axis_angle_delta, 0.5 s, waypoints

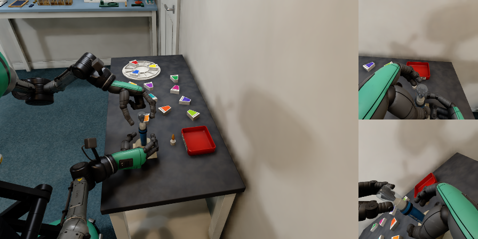R 480 163 880, 33 93 -14, 94 -34 -4, 47, tips 15 16 124, 23 78 125, 6 78 125, -10 41 66, -21 39 60. L 481 174 954, 24 -58 -77, -93 -36 -2, 53, tips 15 -13 124, 24 -80 125, 6 -81 125, -10 -40 66, -21 -39 60. Camera 485 -375 1409, 16 75 -65, 98 -17 4

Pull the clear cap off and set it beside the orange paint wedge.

right position: 0.0 0.0 0.0; rotation: 0.35 0.94 -0.01 0.7; gripper: 3.4; thumb: 0.0 0.7 0.0; index: 0.0 -0.8 0.0; middle: 0.0 -0.7 0.0; ring: 0.0 -0.1 0.0; little: 0.1 0.0 0.0
left position: 0.0 0.0 0.1; rotation: -0.26 -0.52 0.82 1.2; gripper: 3.7; thumb: 0.0 -0.8 0.0; index: 0.0 0.9 0.0; middle: 0.0 0.9 0.0; ring: 0.0 0.0 0.0; little: 0.1 0.0 0.0
